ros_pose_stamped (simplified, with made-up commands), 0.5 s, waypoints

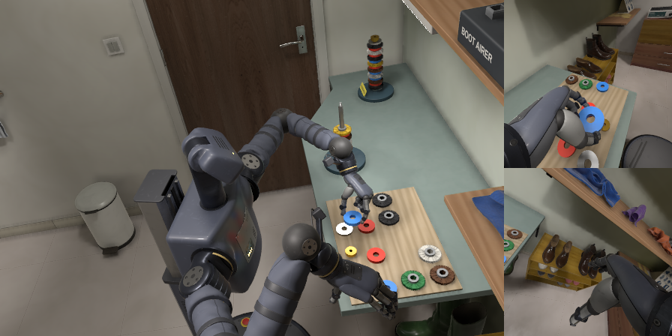R 460 -280 386, 0 0 -100, 100 0 0, 96, tips 15 -12 123, 21 106 124, 4 106 125, -13 107 122, -28 104 102. L 406 200 145, -24 -42 -88, -89 45 3, 35, tips 15 -12 124, 15 -80 126, 6 -45 63, -10 -42 56, -22 -41 51. Camera 511 -873 1256, -28 73 -62, 96 21 -18
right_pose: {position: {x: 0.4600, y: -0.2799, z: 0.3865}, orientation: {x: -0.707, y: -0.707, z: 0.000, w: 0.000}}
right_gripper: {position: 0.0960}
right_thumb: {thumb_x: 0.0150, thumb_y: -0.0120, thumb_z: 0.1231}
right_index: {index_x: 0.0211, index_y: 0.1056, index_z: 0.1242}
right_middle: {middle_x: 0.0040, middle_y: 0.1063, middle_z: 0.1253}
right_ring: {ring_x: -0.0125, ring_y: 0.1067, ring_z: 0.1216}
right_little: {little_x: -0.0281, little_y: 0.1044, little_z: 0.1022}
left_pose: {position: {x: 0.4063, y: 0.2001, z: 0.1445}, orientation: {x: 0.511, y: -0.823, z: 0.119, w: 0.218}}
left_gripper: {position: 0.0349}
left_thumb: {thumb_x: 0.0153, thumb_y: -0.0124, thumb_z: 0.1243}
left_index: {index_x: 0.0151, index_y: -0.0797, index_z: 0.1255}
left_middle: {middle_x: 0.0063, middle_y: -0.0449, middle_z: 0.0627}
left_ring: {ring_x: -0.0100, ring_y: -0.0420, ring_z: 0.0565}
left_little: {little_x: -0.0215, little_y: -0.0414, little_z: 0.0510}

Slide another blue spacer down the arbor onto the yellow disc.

right_pose: {position: {x: 0.4595, y: -0.2801, z: 0.3868}, orientation: {x: -0.707, y: -0.707, z: 0.000, w: 0.000}}
left_pose: {position: {x: 0.3890, y: 0.3126, z: 0.1984}, orientation: {x: 0.615, y: -0.748, z: 0.149, w: 0.201}}
left_gripper: {position: 0.0200}
left_thumb: {thumb_x: 0.0161, thumb_y: -0.0250, thumb_z: 0.1233}
left_index: {index_x: 0.0162, index_y: -0.0672, index_z: 0.1243}
left_middle: {middle_x: 0.0063, middle_y: -0.0444, middle_z: 0.0632}
left_ring: {ring_x: -0.0095, ring_y: -0.0411, ring_z: 0.0571}
left_little: {little_x: -0.0213, little_y: -0.0418, little_z: 0.0505}
